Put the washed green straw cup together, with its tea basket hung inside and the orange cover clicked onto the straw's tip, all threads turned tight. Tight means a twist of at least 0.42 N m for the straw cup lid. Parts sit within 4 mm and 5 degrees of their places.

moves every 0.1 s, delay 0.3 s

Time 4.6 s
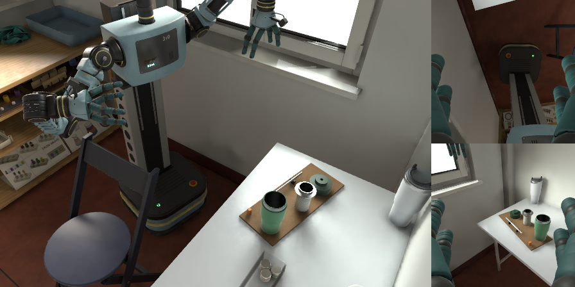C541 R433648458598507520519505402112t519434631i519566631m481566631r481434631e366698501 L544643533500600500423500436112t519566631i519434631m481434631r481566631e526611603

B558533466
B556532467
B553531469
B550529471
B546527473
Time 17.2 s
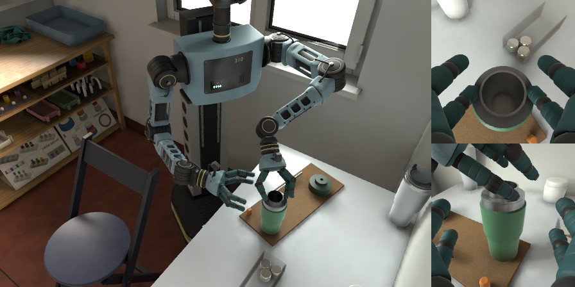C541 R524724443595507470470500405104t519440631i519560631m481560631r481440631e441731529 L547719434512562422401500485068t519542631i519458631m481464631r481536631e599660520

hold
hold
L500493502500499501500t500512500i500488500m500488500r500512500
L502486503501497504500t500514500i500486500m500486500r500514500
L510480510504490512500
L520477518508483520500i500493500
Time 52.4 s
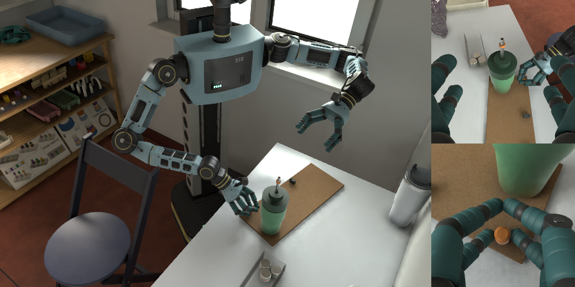C541 R532755449570565471461500408000t519494630i519506630m481514631r481485630e421709489 L575678459433549444436500577092t519554631i519446631m481446631r481554631e627669563

R501437500500506500500
R502429500500507500500
R502426500500508500500i500496498
R503426499500508500500
R504426497500509500500t500502499m500496499
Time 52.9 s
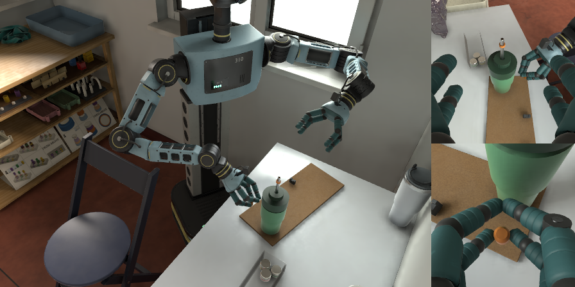C541 R532736449568565467457500410000t519493631i519506631m481514631r481483631e420705485 L575678459433549444436500577092t519554631i519446631m481446631r481554631e627669563

R509428493500510500500i500496498
R515431488500511500500
R521439484499511500500
R525449481499511500500
R524463482499510500500
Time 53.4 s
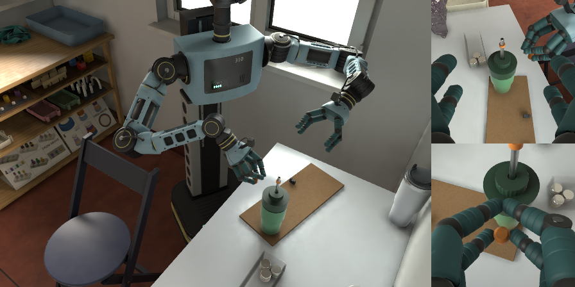C541 R534706447563565458445500416000t519493630i519506631m481514631r481483631e432700475 L575678459433549444436500577092t519554631i519446631m481446631r481554631e627669563

R519478485500507499500
R512489490500504499500
hold
Ri500497498
hold
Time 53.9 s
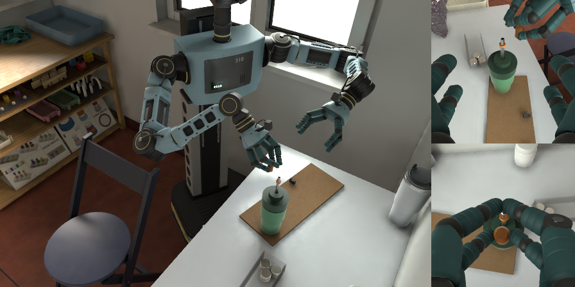C541 R543688439557565450434500425000t519493630i519506631m481514631r481483631e448694467 L575678459433549444436500577092t519554631i519446631m481446631r481554631e627669563

hold
hold
hold
R498500501
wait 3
R501500498
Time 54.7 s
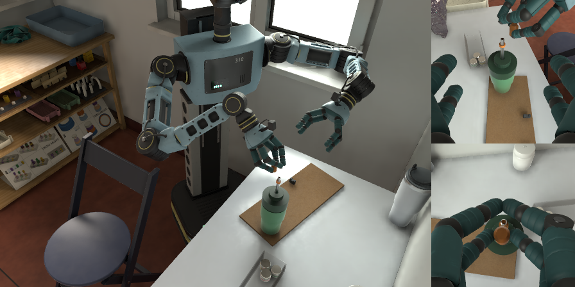C541 R544688438557565450434500425000t519493630i519506630m481514631r481483631e449694467 L575678459433549444436500577092t519554631i519446631m481446631r481554631e627669563

R504501495
R508502492
R510503490500501499500
R509503491
R506504494499500499500
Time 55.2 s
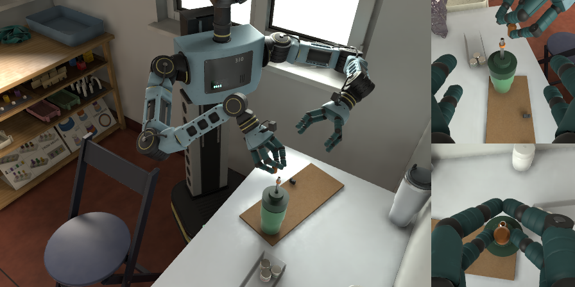C541 R546688437557565450434500425000t519493630i519506630m481514631r481483631e450693467 L575678459433549444436500577092t519554631i519446631m481446631r481554631e627669563

R502504497
R500506499
R499508500
R499509501e500507504
R499509501
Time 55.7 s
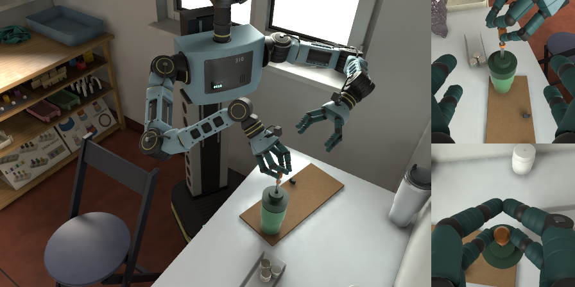C541 R548690434557564449433500425000t519493630i519506630m481514631r481483631e451694467 L575678459433549444436500577092t519554631i519446631m481446631r481554631e627669563

R499508501
R499506501
hold
R499501500t500497500i500501500m500499499r500502499
Rt500490501i500510501m500504500r500498500
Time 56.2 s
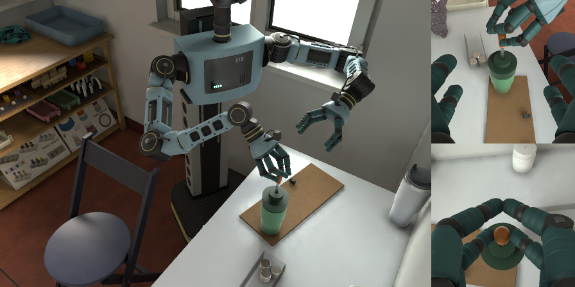C541 R548694434557564449433500425000t519493630i519506630m481514631r481483631e450696468 L575678459433549444436500577092t519554631i519446631m481446631r481554631e627669563

Rt500485501i500515501m500507500r500496500
Rm500507500r500496500
hold
Rm500502500
hold
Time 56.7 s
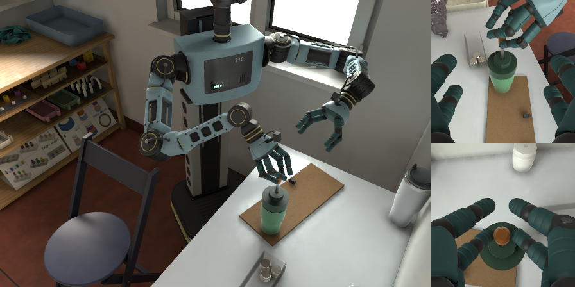C541 R548695433557564449433500425022t519480631i519518631m481519631r481481631e450696468 L575678459433549444436500577092t519554631i519446631m481446631r481554631e627669563

Rt500501500
hold
Ri500499500
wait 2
R499496502
R499492502t500506500i500494500m500496500r500504500
R499486502
R499483502t500506500i500494500r500504501
R499486502t500506500i500494500m500496501r500504501
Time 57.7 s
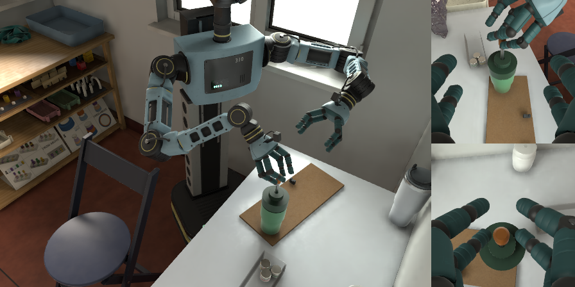C541 R548694434557564449433500425025t519479631i519521631m481521631r481479631e451696468 L575678459433549444436500577092t519554631i519446631m481446631r481554631e627669563

R499490501t500506500i500494500m500496500r500505500
Rt500506500i500494500m500496500r500506500
R498497500t500506500i500494500m500495500r500506500
Rt500506500i500494500m500495500r500506500
Ri500495500m500495500r500506500
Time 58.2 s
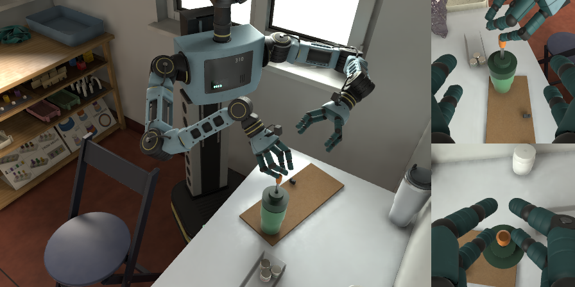C541 R549689434557564449433500425006t519489631i519512631m481515631r481485631e452694467 L575678459433549444436500577092t519554631i519446631m481446631r481554631e627669563

R499499501m500495500r500506500
R499500501m500495500
R499502501m500495500
R499504501t500504498i500494497m500497498r500504498
R499506500m500497498
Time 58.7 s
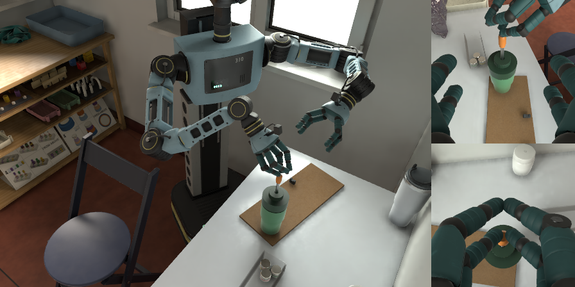C541 R548689434557564449433500425000t519494632i519507632m481509631r481494632e452694467 L575678459433549444436500577092t519554631i519446631m481446631r481554631e627669563

R500507500
R500507500t500505498i500492497m500496498r500505498
R500508500t500506498m500495498r500506498
R500509499
R500509498
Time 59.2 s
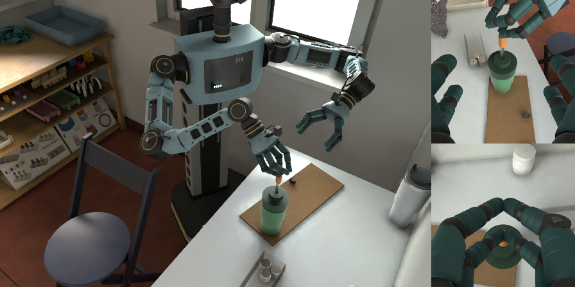C541 R549690434557564449433500425000t519495632i519507632m481508631r481495631e452694467 L575678459433549444436500577092t519554631i519446631m481446631r481554631e627669563

Rt500505498r500505498
Ri500492497
Rt500504498i500493497
hold
Rm500496498
hold
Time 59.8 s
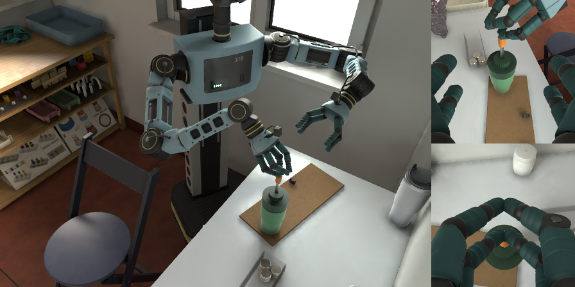C541 R549691434558564449434500425000t519495632i519507632m481508630r481495631e451695467 L575678459433549444436500577092t519554631i519446631m481446631r481554631e627669562

R499506499t500504498
R499502499t500503498i500494497
R494495503t500499499i500498498m500499500r500501500
R487485509t500483501i500515501m500514502r500485502
R476477519t500470501i500533500m500530501r500468501
R465473531t500467500i500537500m500533500r500464500e483497499
R463477534t500475498i500527498
R468484528i500513498m500513499
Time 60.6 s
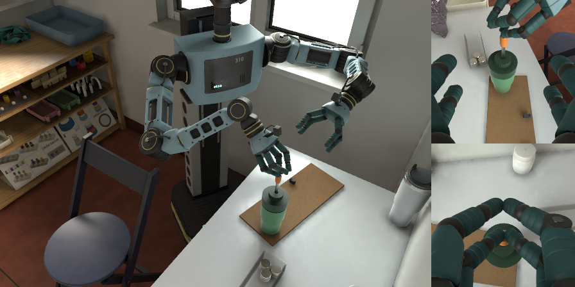C541 R547688435557564449433500425010t519486632i519512632m481514631r481489632e450693467 L576678459433549445436500577092t519554631i519446631m481446631r481554631e627669563

R479490518t500495499
R489495509
hold
R498499502
Rt500501500i500499500
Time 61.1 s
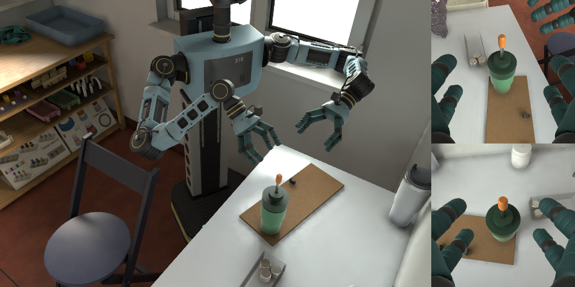C541 R534681446558564449433500425072t519456631i519544631m481543631r481458631e443693467 L575678459433549444436500577092t519554631i519446631m481446631r481554631e627669563

hold
hold
hold
hold
hold
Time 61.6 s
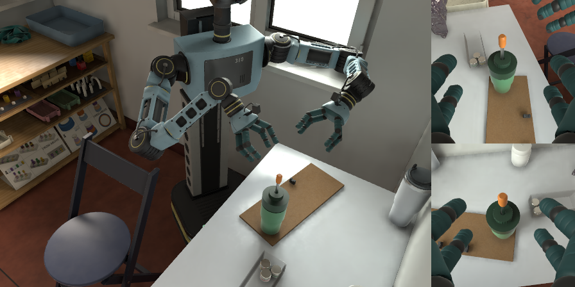C541 R534680447557564449433500425071t519456631i519544631m481543631r481457631e443693467 L575678459433549444436500577092t519554631i519446631m481446631r481554631e627669563

hold
hold
hold
hold
hold
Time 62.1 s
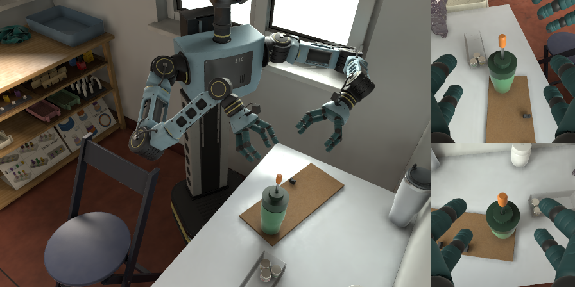C541 R534680447557564449433500425071t519457631i519543631m481543631r481457631e443693467 L575678459433549444436500577092t519554631i519446631m481446631r481554631e627669563

done
